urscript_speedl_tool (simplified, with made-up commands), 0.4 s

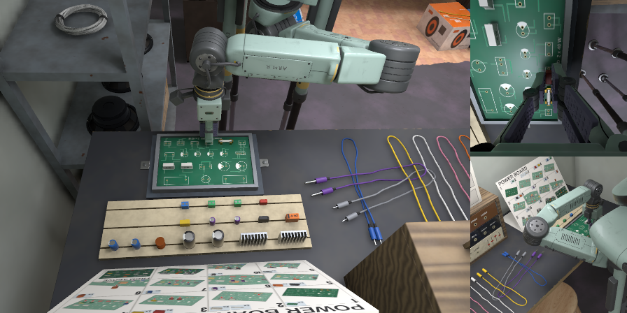R -25 639 534, 0 100 0, -7 0 100, 8. Base. Camera 694, 5 81 59, 100 -6 0

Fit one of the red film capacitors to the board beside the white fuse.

speedl(in_tool([-0.002, 0.000, 0.011, -0.02, -0.02, 0.00]), a=5)
rq_move(255)
set_base([0.000, 0.000, 0.000])
